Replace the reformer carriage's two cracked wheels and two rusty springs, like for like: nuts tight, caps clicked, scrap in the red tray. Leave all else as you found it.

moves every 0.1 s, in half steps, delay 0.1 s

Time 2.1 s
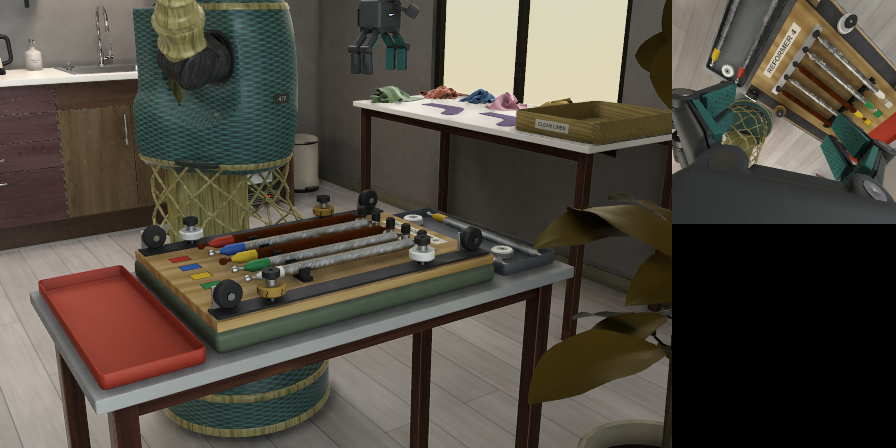C517 R521536645501600500436500423112e410438661

R497500495 B516499447
B516499446
B515499452
B510500466
R504500502 B505500484
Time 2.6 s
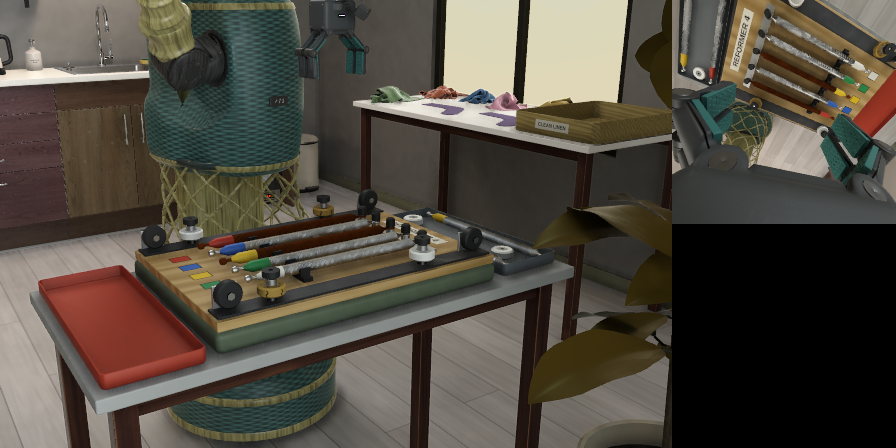C517 R496536622501600500423501436112e390438659

R504500504
hold
hold
hold
R495512485500504500460
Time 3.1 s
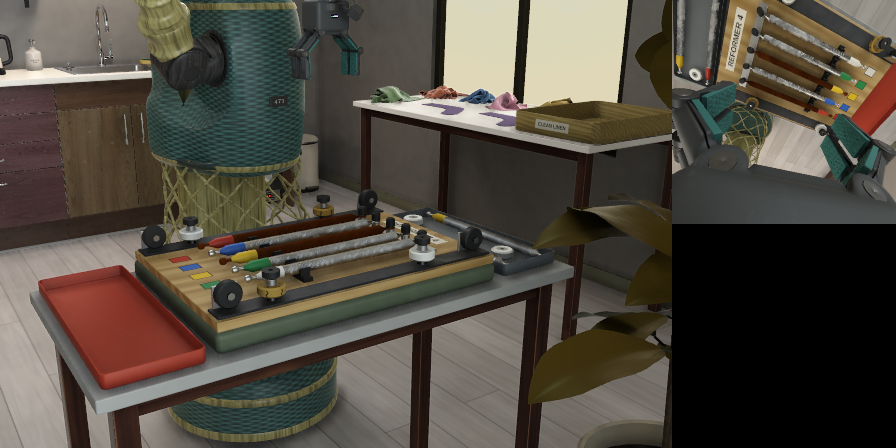C517 R494536621501600500422501438112e387438660

R491526467500506500460
R487542447500510500460
R481556430500514500500
R478564421500516500460e506536462
R478564419498516500460e506540460
